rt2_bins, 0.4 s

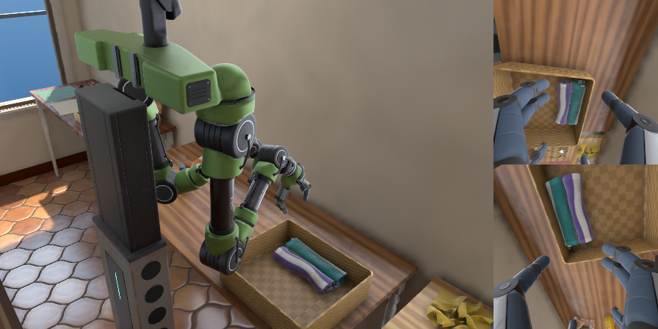R 430 -163 1100, 14 -2 -99, -98 17 -14, 78, tips 0 -48 145, 12 47 147, -12 47 147. L 431 -7 1100, 13 1 -99, 99 7 14, 79, tips 0 48 146, 12 -47 147, -12 -47 146. Base. Camera -492 -966 1920, 57 66 -48, 76 -65 1

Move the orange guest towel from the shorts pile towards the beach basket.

0 128 128 128 128 128 128 96 128 128 128 128 128 128 128 128 128 128 128 128 128 128 128 96 128 128 128 128 128 128 128 128 128 138 214 128
